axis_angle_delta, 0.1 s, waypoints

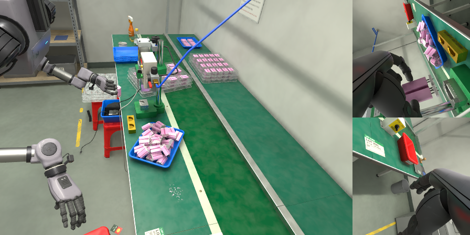R 189 -481 172, -19 -41 -89, 77 -62 12, 96, tips 15 -12 123, 26 105 124, 5 106 125, -16 106 122, -40 102 103. L 330 303 175, 95 8 -30, -13 98 -12, 22, tips 16 -21 109, 23 -71 110, 5 -45 63, -12 -43 56, -28 -40 51. Base. Camera 419 -916 912, 19 77 -61, 98 -17 8

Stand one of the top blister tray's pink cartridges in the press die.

right position: 0.1 0.1 -0.1; rotation: 0.99 -0.12 -0.06 0.2; thumb: 0.0 0.0 0.0
left position: 3.7 -0.6 -1.1; rotation: -0.03 0.76 -0.64 1.4; gripper: 0.6; thumb: 0.2 -1.3 -0.4; index: -0.1 1.2 -0.5; middle: 0.0 0.0 0.0; ring: 0.0 0.0 0.1; little: 0.0 0.1 0.1
base: 0.0 0.0 0.0
